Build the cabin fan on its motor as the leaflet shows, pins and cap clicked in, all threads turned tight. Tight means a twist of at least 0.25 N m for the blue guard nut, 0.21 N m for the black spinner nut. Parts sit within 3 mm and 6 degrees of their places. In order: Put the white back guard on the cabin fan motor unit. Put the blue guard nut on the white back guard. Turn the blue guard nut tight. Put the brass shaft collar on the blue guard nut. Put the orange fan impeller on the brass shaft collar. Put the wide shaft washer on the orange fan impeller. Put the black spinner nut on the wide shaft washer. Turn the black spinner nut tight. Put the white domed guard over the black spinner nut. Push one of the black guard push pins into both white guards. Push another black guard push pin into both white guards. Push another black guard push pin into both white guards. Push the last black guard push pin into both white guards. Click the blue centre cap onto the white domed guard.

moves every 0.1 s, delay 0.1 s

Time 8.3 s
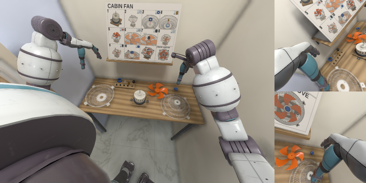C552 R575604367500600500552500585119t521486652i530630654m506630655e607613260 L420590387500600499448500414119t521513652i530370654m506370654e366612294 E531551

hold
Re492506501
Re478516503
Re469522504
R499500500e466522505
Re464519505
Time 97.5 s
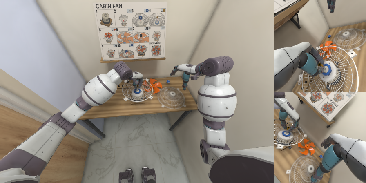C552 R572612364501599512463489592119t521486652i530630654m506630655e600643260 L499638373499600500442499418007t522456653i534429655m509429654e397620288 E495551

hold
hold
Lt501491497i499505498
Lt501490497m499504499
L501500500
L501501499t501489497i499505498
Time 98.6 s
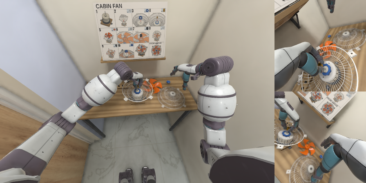C552 R572612364501599512463489592119t521486652i530630654m506630655e600643261 L500639373499600500442499418006t521456653i534429654m509430654e397620288 E495551

L499501500
hold
L501501499
L502500500
L501500501
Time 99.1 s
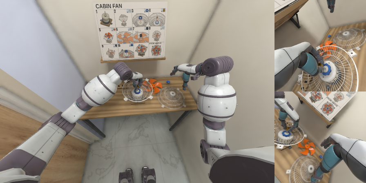C552 R572612364501599512463489592119t521486652i530630654m506630655e600643260 L500639373499600500442499418006t521456653i534429654m509430654e397620287 E495551

L500500502
L500501501
L500501501
L500503501
L500504501
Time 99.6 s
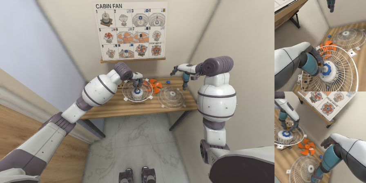C552 R572612364501599512463489592119t521486652i530630654m506630655e600643261 L500639373499600500442499418006t521456653i534429654m509430654e397620287 E495551

hold
hold
hold
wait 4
L501507501
L501513501
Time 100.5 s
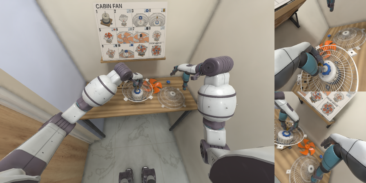C552 R572612365501599512463489592119t521486652i530630654m506630655e600643261 L500641373499600500442499418006t522456654i534429654m509430654e397621287 E495551

L500515501t501490497i499504499m500502499
L500514501t501491497
L500512501
L500509501i499503499
L500505501
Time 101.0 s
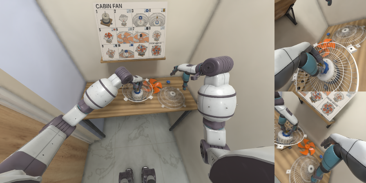C552 R572612364501599512463489592119t521486652i530630654m506630655e600643260 L500648373499600500442499418007t522457653i534430654m509430654e397623284 E495551

Lt501491498m500501500
hold
hold
hold
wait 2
Le505506497
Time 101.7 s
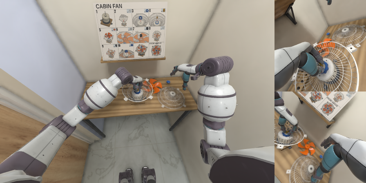C552 R572612364501599512463489592119t521486652i530630654m506630655e600643261 L500648373499600500442499418007t522457654i534429654m509430654e397623284 E495551

Le515516491
Le524524485
Le529526483
Le531525484
Le533523484
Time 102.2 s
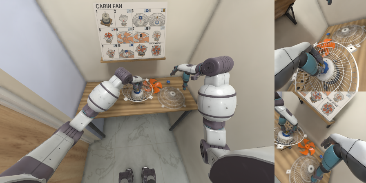C552 R572612364501599512463489592119t521486652i530630654m506630655e600643261 L500648373500600499442500418007t522457654i534429655m509430654e409634277 E495551

Le534521484
Le528516487
hold
hold
hold
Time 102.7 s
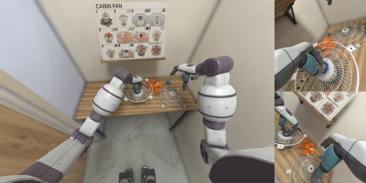C552 R572612364501599512463489592119t521486652i530630654m506630655e600643261 L500648373500600500442499418007t522457654i534429654m509430654e420640272 E495551

hold
Ri501500500
Ri502500500m501500500
Ri503500500m502500500
Rm503500500
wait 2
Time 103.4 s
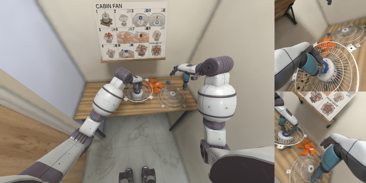C552 R572612364501599512463489592119t521486652i533629654m509630655e600643261 L500648373499600500442499418007t522457654i534429654m509430654e420640272 E495551

Ri501500500
hold
R498503503t500502501i501495501m500497500 Lt500495498i500502499
R494510509t500506501i500491501m500494500 Lt500499500i500501500m500501500
R488518517499500500500t500509501i500489500m500491500 Lt500501500i500499500m500499500
R482526525498500500500t500511501i500489500m500490500 L500502500
R478532531498500500500t500511501i500490500m500489500 L500499500t500501500i500498500m500498500
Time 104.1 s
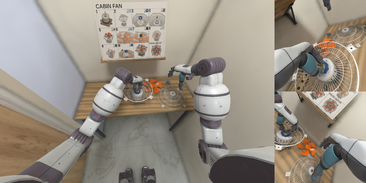C552 R566621373501600509464492593101t521496653i534615655m509620654e597643262 L500648373499600500442499418009t522458654i534428655m509429654e420640272 E495551

R476535533498500501500i500490500m500489500 L500490500m500498500
R476535533i500489500m500489500e477504510 L500477500t500504500i500495500m500495500
R475535533499500500500t500501498i500490500m500489500 L501465500t500508500i500493500m500492500
R475536533499501500500t500505499i500495500m500490500 L496462496t500509499i500490500m500490500
R475537534499501500500t500508499i500497500m500495500 L483468489501500500500i500493500
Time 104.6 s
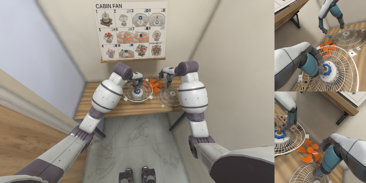C552 R554639389500600505464495593079t522504654i534602655m509604654e586645269 L499635372499600500442500418024t521465654i534420655m509420654e420637278 E495551

R475536534499500501500t500510500m500496500 L469476482502500500500t500502500
R474535534499500501500t500501500i500498500m500499500 L459486477503500500500
R475533533499500500500t500508500i500495500m500494499 L454493475
R477532531498500499500t500502500i500499500m500499500 L453498474502500501500e465504468
R482529526t500505500i500501500 L454498475502500501500
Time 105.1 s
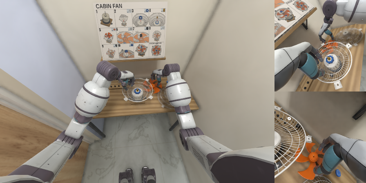C552 R540659408500600500464501593064t522514653i534598655m509599654e575642280 L476627359499600506443505418030t521467654i534417655m509417654e403638266 E495551

R491525514500500500500 L455499474501500500500
R498518504 L454499474501501500500
R500509499 L454500474502501501500
R500503499 L454500474502500501500
L454499474e468491456
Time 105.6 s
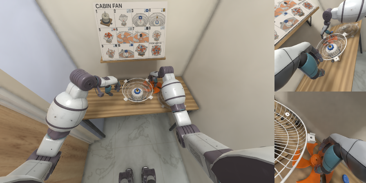C552 R539666410500600500464500593064t522516653i534600655m509600654e573642281 L453626347499599510442508419030t521467654i534417655m509417654e383635245 E495551

L455500476501500501500e471490456
L458500477502500501500e473489457
L464501480
L473500485501500500500
L483499491
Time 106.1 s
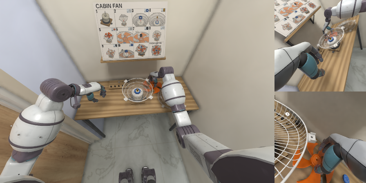C552 R539666410500600500464500593064t522516653i534600655m509600654e573642281 L432626336499599514442510419030t521467654i534417655m509417654e370630223 E495551

L492501496
hold
L500500501
hold
hold
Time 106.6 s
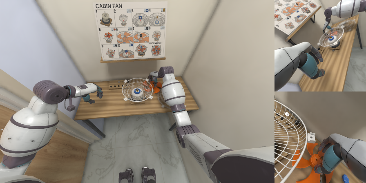C552 R539666410500600500464500593064t522516653i534600655m509600654e573642281 L430626335498599513442510419030t521467654i534417655m509417654e369629221 E495551

hold
hold
R499507499
R499514499
R500518499
R500515500
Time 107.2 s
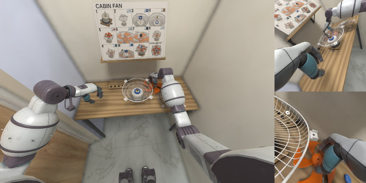C552 R539671410500600500464500593064t522516653i534600655m509600654e573643279 L430626335498599513442510419030t521467654i534417655m509417654e369629221 E495551

R500509499
hold
hold
hold
Rm501501500
hold
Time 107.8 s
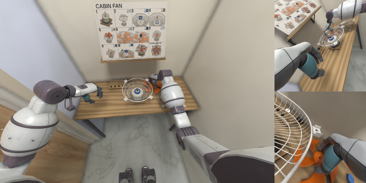C552 R539673410500600500464500593064t522516653i534600655m509600654e573644279 L430626335498599513442510419030t521467654i534417655m509417654e369629221 E495551

hold
Rt500503500i500496500m500497500
R500500500500498500500t500505500i500495500m500495500
Ri500495500
Rt500504500i500495500m500495500
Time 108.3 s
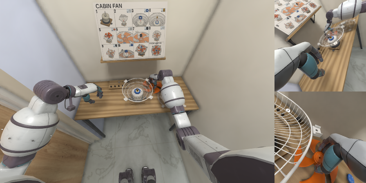C552 R539673409500600500462500593057t522519653i534597655m509597654e573644279 L430626335498599513442510419030t521467654i534417655m509417654e369629221 E495551

Rt500504500i500495500m500495500
Ri500495500m500495500
Rt499500500i500499500m500499500
Rt500506499i500498499m500498499
Rt500512498i499496499m500496498
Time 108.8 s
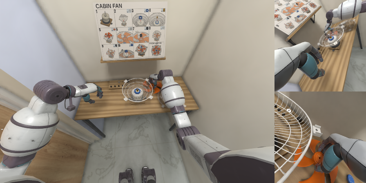C552 R539673410500600500462500593052t521520654i534592655m509593655e573643279 L430626335498599513442510419030t521467654i534417655m509417654e369629221 E495551

Rt501516498i499494499m499494498
R500497500t501514498
R500493500t501514498i499492499m500492499
R500491501e496499503
R500491500
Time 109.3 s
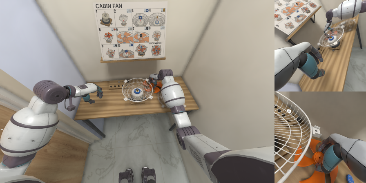C552 R539671410500600500462500593050t521522653i534592654m509593654e573643279 L430626335498599513442510419030t521467654i534417655m509417654e369629221 E495551

R499489500
R500488500
R500492500
hold
hold
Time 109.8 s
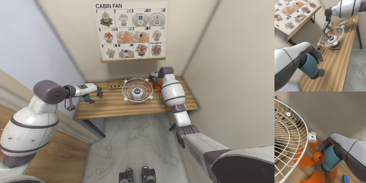C552 R539666410500600500462500593050t521522653i533592654m509593655e572643280 L430626335498599513442510419030t521467654i534417655m509417654e369629221 E495551

hold
R506492499
R514483498500499500500
R523473496500498500500
R529468493500497501500
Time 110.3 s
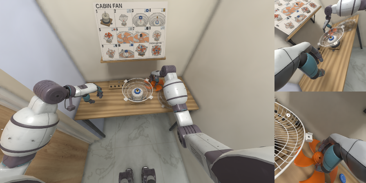C552 R546658408500600500460500592050t521522653i533592654m509593655e577642281 L430626335498599513442510419030t521467654i534417655m509417654e369629221 E495551

R532464489500497501500
R531463484500496501500
R524462478500495501500
R514462471500495501500
R499465466500495501500
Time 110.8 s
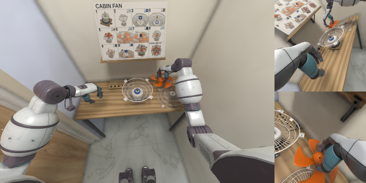C552 R557638397498600502453497588050t521522653i533592654m509592655e589639278 L430626335498599513442510419030t521467654i534417655m509417654e368629221 E495551

R484470465500494501500e501504492
R471476468500494501500e492505495
R461483473499494500500e488505499
R454488478499494499500e484504503
R451492482499495499500e480503506
